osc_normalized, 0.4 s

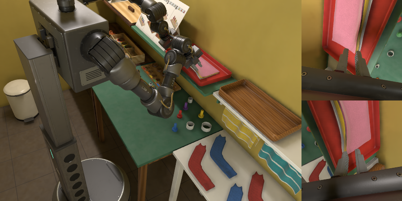R 606 -260 445, 62 -11 -78, 77 -14 63, 17. L 642 -53 444, 62 -11 -78, -77 13 -63, 17. Base. Camera -306 -946 1155, 49 57 -66, 78 -62 5

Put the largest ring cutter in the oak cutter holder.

[-0.215, 0.035, 0.036, -0.017, -0.096, 0.049, 0.45, -0.265, 0.041, 0.035, -0.007, -0.092, 0.051, 0.37, 0.000, 0.000, 0.000]
